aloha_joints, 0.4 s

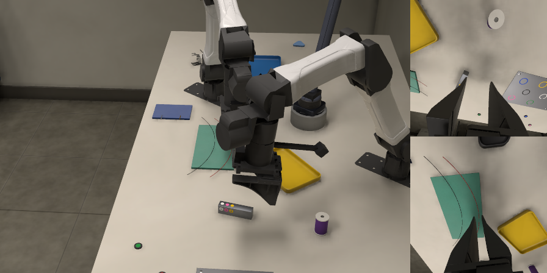R joints 51 7 109 62 91 9, 223 -94 66, 4 1 -100, -67 74 -2, 14. L joints 20 30 70 75 87 -31, 427 178 103, 6 -8 -99, 78 63 -1, 48. Camera 1266 739 941, -61 -55 -56, -66 75 -2
[0.353, 0.523, 1.219, 1.315, 1.511, -0.534, 0.64, 0.892, 0.125, 1.908, 1.079, 1.594, 0.152, 0.18]

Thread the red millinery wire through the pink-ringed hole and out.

[0.450, 0.543, 1.234, 1.250, 1.483, -0.684, 0.64, 0.901, 0.125, 1.938, 1.051, 1.598, 0.160, 0.18]
